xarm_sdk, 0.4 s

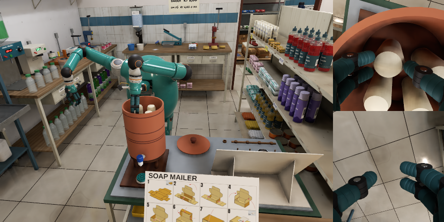R 308 -474 980, 0 0 -100, 2 100 0, 28, tips 0 -23 145, 12 22 146, -12 22 147. L 573 203 1165, 11 -7 -99, -89 -46 -7, 36, tips 0 28 145, 12 -24 146, -12 -27 146. Base. Camera 1400 719 1666, -81 -34 -47, -37 93 -4
right.set_servo_cartesian([307.6, -473.9, 979.6, -179.8, -0.3, 178.9])
right.set_gripper_position(188)
right.move_thumb(0.0, -23.0, 145.1)
right.move_index(11.5, 22.1, 146.4)
right.move_middle(-11.5, 21.9, 146.7)
left.set_servo_cartesian([572.7, 202.6, 1164.5, -176.0, -6.3, -63.3])
left.set_gripper_position(243)
left.move_thumb(0.0, 27.7, 144.8)
left.move_index(11.5, -24.4, 145.6)
left.move_middle(-11.5, -26.5, 146.1)
base.move(0.0, 0.0, 0.0)

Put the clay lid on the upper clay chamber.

right.set_servo_cartesian([307.5, -473.6, 979.7, -179.8, -0.2, 178.9])
right.set_gripper_position(190)
right.move_thumb(0.0, -23.2, 145.0)
right.move_index(11.5, 22.2, 146.4)
right.move_middle(-11.5, 22.3, 146.7)
left.set_servo_cartesian([550.4, 218.0, 1210.7, -168.0, -9.4, -64.4])
left.set_gripper_position(263)
left.move_thumb(0.0, 28.7, 144.8)
left.move_index(11.5, -27.6, 146.6)
left.move_middle(-11.5, -26.7, 146.1)
